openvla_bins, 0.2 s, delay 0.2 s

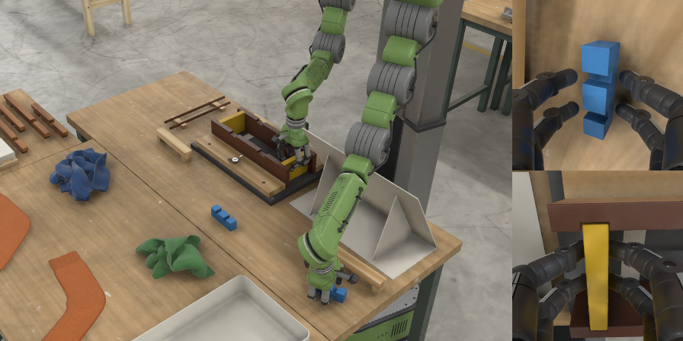R 118 -22 2034, -1 80 60, -66 -46 60, 12, tips 19 -14 146, 18 13 145, -18 13 145, -18 -14 145. L 188 307 1673, 19 53 83, -45 79 -41, 38, tips 19 27 147, 18 -27 147, -18 -27 147, -18 27 147. Base. Camera 1273, 1 -80 -60

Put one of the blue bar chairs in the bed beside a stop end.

128 128 128 128 128 128 27 128 122 130 128 136 131 128 136 131 128 120 131 128 128 128 128 128 128 47 128 128 128 128 130 128 128 128 128 128 126 128 128 128 128
